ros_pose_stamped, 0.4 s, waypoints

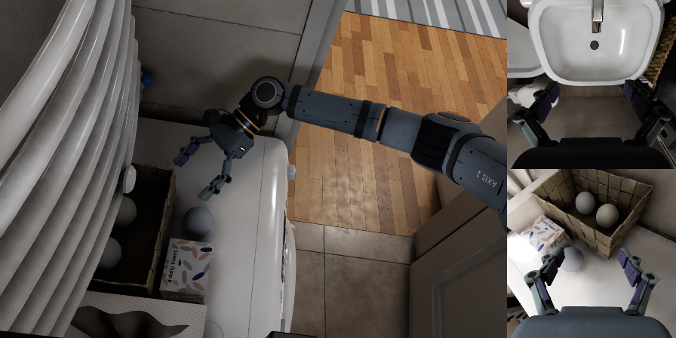R 523 -454 952, 57 57 -59, 61 -78 -15, 92. L 468 625 1076, 0 0 -100, 0 -100 0, 106. Camera 457 -30 1659, -7 -55 -83, -99 -8 14
right_pose: {position: {x: 0.5232, y: -0.4536, z: 0.9524}, orientation: {x: -0.853, y: -0.260, z: -0.401, w: 0.211}}
right_gripper: {position: 0.0922}
left_pose: {position: {x: 0.4681, y: 0.6254, z: 1.0761}, orientation: {x: 1.000, y: 0.000, z: -0.002, w: 0.000}}
left_gripper: {position: 0.1060}

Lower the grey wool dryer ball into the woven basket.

right_pose: {position: {x: 0.4663, y: -0.4419, z: 0.9139}, orientation: {x: -0.815, y: -0.294, z: -0.413, w: 0.280}}
left_pose: {position: {x: 0.4681, y: 0.6254, z: 1.0761}, orientation: {x: 1.000, y: 0.000, z: -0.001, w: 0.000}}
